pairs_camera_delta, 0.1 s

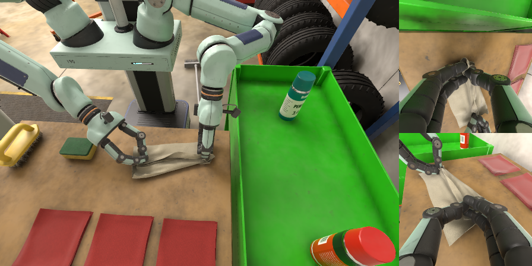R -178 74 594, 73 65 21, -49 70 -51, 0, tips 0 -3 174, 15 4 177, -15 3 176. L 18 58 607, -9 88 46, -3 46 -89, 0, tips 0 10 176, 15 -7 178, -15 -6 178. Camera 1345, -2 -60 -80

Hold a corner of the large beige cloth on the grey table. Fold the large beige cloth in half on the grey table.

R: position x=-2 y=+2 z=+1 rotation rx=+0.1 ry=-0.1 rz=+0.2 thumb thumb_x=+0 thumb_y=+21 thumb_z=-12 index index_x=+0 index_y=-18 index_z=-10 middle middle_x=+0 middle_y=-18 middle_z=-10 | L: position x=+1 y=+1 z=+1 rotation rx=+0.1 ry=-0.1 rz=-0.1 thumb thumb_x=+0 thumb_y=-28 thumb_z=-16 index index_x=+0 index_y=+21 index_z=-11 middle middle_x=+0 middle_y=+22 middle_z=-11
